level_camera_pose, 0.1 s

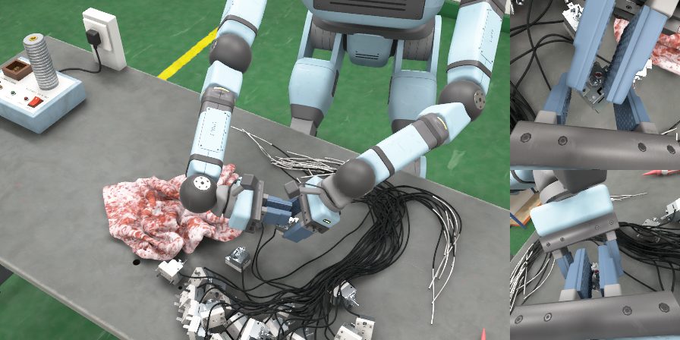R 22 910 793, 95 29 -6, -10 11 -99, 13. L 38 954 804, -70 71 -1, -11 -9 99, 53. Camera 1041, -3 70 71, 100 4 0
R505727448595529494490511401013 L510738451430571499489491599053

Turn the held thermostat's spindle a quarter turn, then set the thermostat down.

R505727448595530494490512401013 L510738451430571499489491599043
